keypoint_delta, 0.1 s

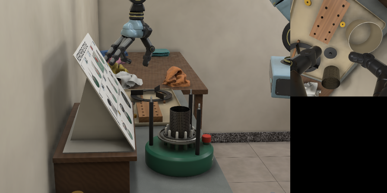R -41 337 1627, -3 100 -3, -85 -4 -53, 56, tips 0 -49 174, 30 125 157, 0 30 161, -30 124 157. Base. Camera 1369, 0 29 96, 100 0 0

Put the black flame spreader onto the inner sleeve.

R485547545488499492510500513t500511485i500501500m500495500r500500500 B500500500
